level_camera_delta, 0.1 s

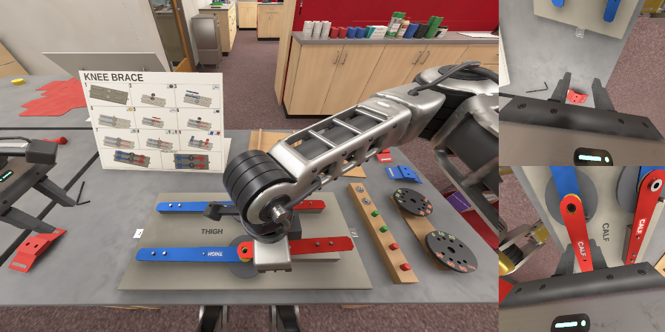R 52 348 106, 20 98 0, 0 0 100, 28. L -350 278 141, 0 100 0, 1 0 -100, 40. Base. Head 0 47. Camera 429, 0 73 68, 100 0 0

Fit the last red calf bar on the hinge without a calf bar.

R500501500500500500490 L500500500 B500500500
